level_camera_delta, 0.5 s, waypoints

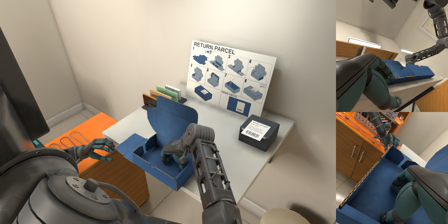R -30 688 607, -1 100 1, -76 -1 65, 58, tips 17 10 124, 20 83 126, 4 83 125, -13 83 122. L -309 735 731, 94 25 -24, -24 97 6, 41, tips 15 -19 124, 21 -75 125, 4 -75 125, -12 -76 121. Base. Camera 1525, -4 58 81, 100 8 0

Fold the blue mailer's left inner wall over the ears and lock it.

R499520496499500499498t491505500i501504500m500502501r500500500 L530510485500500501499t500500500i500500500m500500500r500500500 B500500500
